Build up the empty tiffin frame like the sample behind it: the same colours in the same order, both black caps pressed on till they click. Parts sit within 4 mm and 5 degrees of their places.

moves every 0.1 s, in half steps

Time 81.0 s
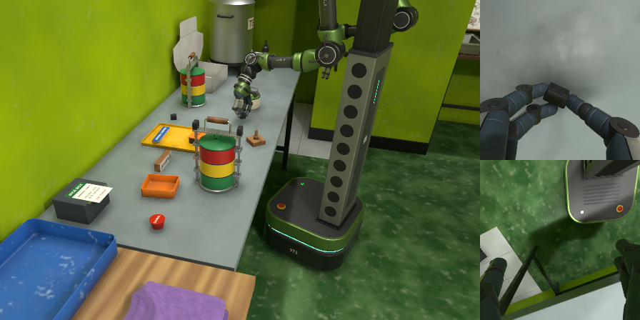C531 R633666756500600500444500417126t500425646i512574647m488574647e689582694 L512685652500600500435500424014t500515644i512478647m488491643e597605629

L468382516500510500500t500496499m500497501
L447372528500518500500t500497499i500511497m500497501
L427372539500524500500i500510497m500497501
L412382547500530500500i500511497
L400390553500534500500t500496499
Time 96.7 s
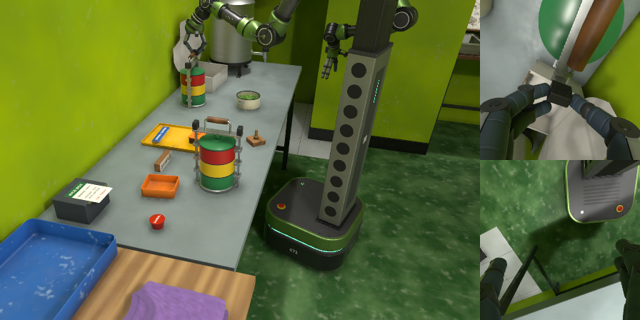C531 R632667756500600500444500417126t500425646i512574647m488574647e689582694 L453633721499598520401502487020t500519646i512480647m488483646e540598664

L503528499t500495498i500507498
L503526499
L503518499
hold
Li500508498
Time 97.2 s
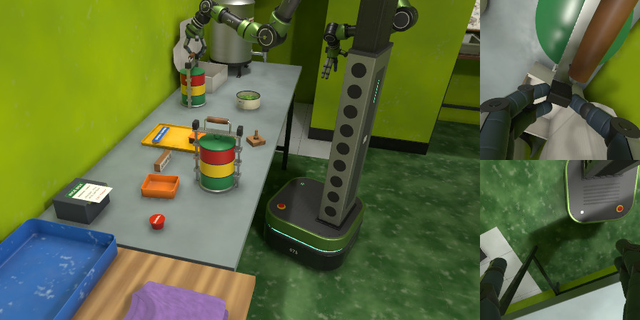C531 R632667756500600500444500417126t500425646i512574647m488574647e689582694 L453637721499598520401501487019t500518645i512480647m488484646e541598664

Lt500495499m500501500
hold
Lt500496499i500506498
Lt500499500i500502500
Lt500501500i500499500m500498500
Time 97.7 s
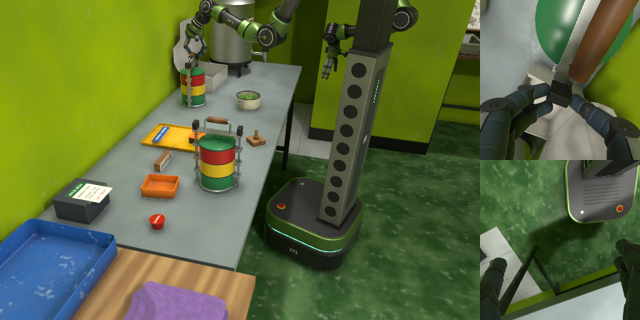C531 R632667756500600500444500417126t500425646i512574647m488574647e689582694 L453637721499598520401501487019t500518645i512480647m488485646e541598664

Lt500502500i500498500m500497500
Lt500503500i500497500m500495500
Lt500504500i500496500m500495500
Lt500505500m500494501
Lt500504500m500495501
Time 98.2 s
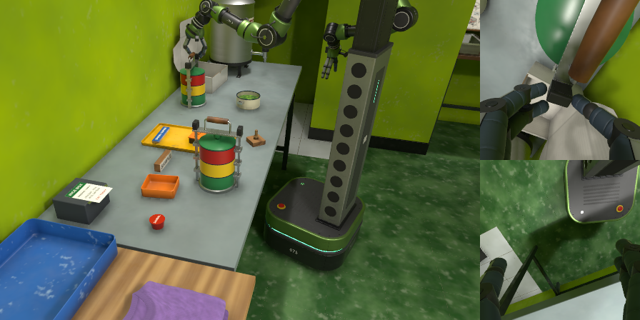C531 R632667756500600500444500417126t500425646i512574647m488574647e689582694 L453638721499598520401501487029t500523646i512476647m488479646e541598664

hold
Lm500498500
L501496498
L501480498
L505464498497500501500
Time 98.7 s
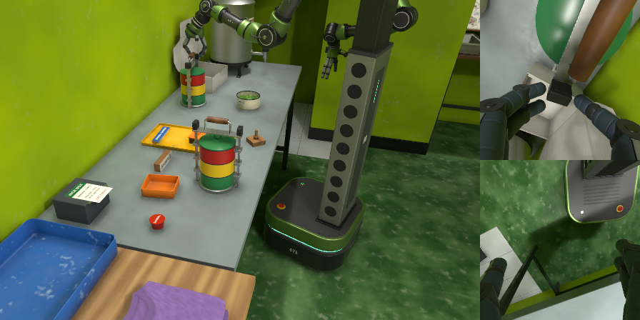C531 R632667756500600500444500417126t500425646i512574647m488574647e689582694 L453637721499598520401502487033t500526646i512475647m488475647e541598664

L518460500487500500500
L534468503475500497500
L541480502469500496500
L539490503470500497500
L529496500478500499500
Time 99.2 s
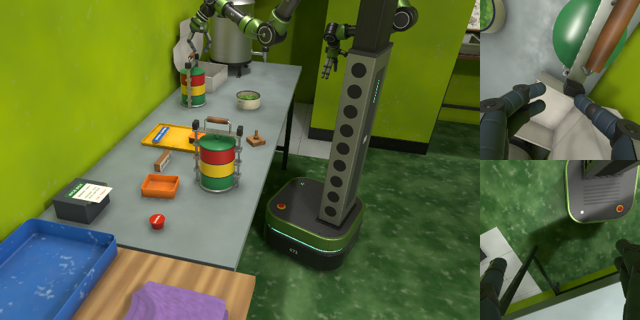C531 R633667756500600500444500417126t500425646i512574647m488574647e689582694 L459632721500600503401500487034t500526646i512475647m488475646e541597668

hold
hold
hold
hold
L501508498
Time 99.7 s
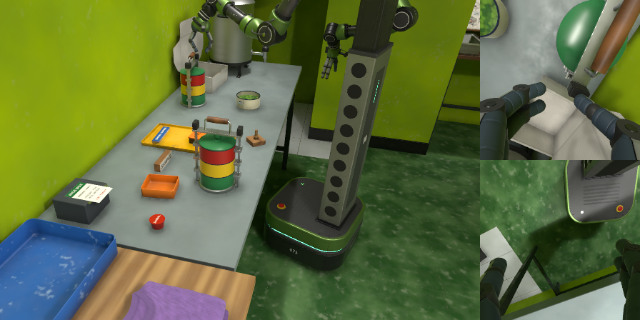C531 R632667756500600500444500417126t500425646i512574647m488574647e689582694 L460631721500600500401500487034t500526646i512475647m488475646e541597669

L503520499
L504526497
L504528497
L504534497
L504540497t500502501
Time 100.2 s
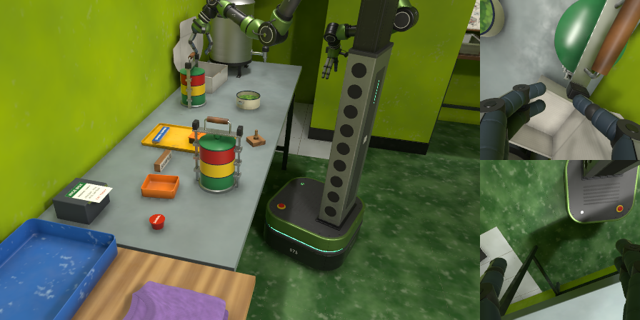C531 R633667756500600500444500417126t500425646i512574647m488574647e689582694 L460634721498600500401498486032t500524644i512475647m488475646e542597669

L504540497
L505536498t500503502
L505520498t500504503
L505504498
L504490497t500504503
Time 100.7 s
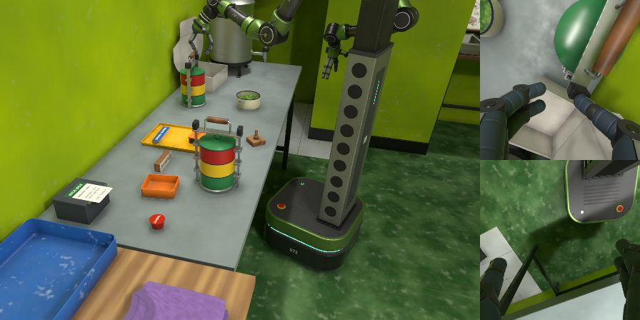C531 R633667756500600500444500417126t500425646i512574647m488574647e689582694 L460633721497600500401497487034t500526645i512475647m488475646e542597668

L503480499
L501478498t500503502
Lt500501500
Lt500498499
hold
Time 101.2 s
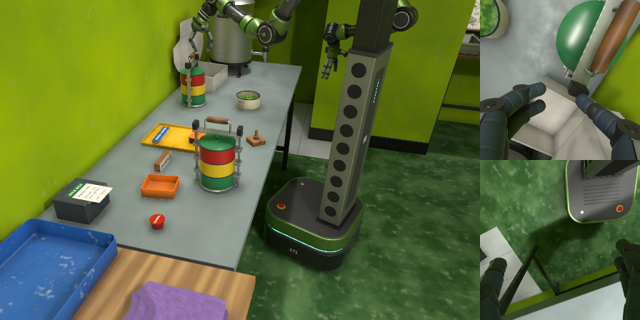C531 R633666756500600500444500417126t500425646i512574647m488574647e689582694 L460631721500600500401500487035t500527646i512475647m488475646e541597669

hold
hold
L507478494t500507499i500492499m500492500
L519456487t500512499i500487499m500487500
L542432471t500511500m500488500
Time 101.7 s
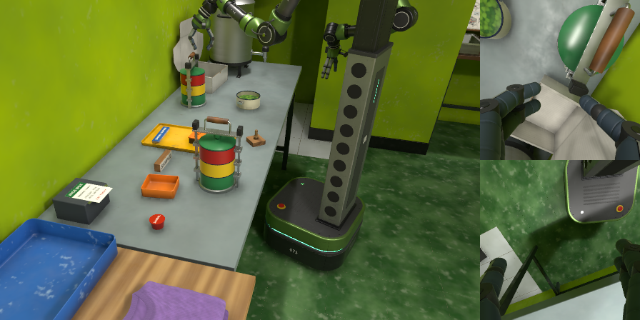C531 R632667756500600500444500417126t500425646i512574647m488574647e689582694 L462627720500600500401500487051t500535645i512466646m488467647e541597669

L564420457i500493500
L582414443
L590414436
L593420433
L590428436
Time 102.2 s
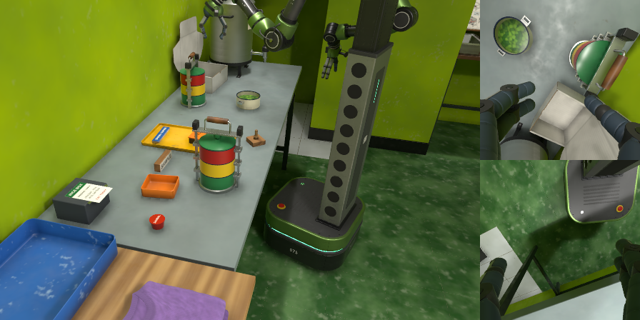C531 R633667756500600500444500417126t500425646i512574647m488574647e689582694 L476612710499600501401499487059t500539646i512462646m488462647e549601663

L576442445
L560456457
L537474473
L519486487
hold
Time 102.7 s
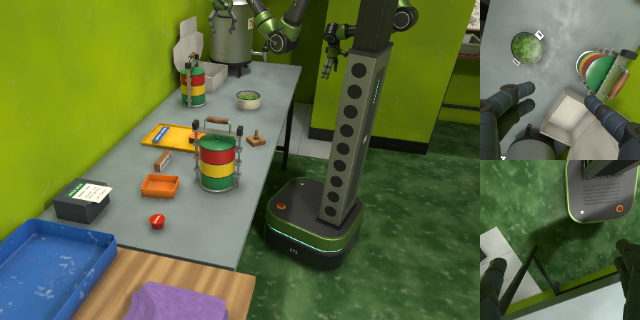C531 R633667756500600500444500417126t500425646i512574647m488574647e689582694 L487603702500600500401500487059t500539646i512462646m488462647e553603660

hold
hold
hold
hold
hold
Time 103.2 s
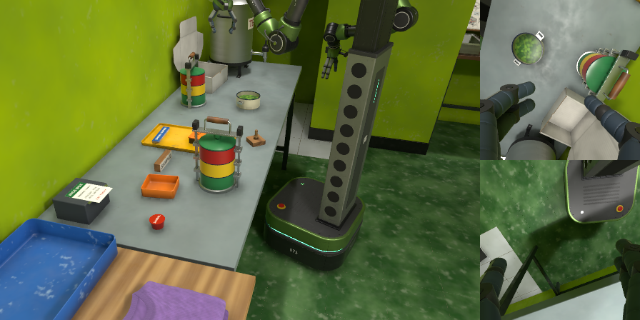C531 R633667756500600500444500417126t500425646i512574647m488574647e689582694 L487603702500600500401500487059t500539646i512462646m488462647e553603660

hold
hold
hold
hold
hold
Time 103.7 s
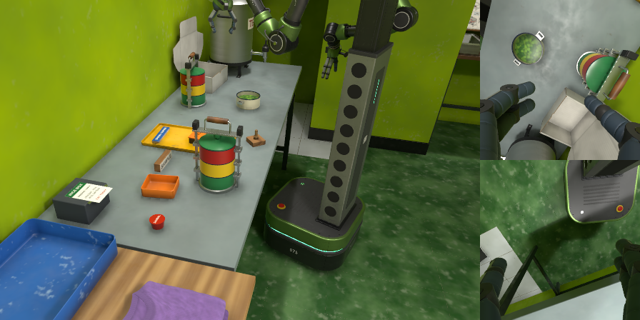C531 R633667756500600500444500417126t500425646i512574647m488574647e689582694 L487603702500600500401500487059t500539646i512462646m488462647e553603660

done
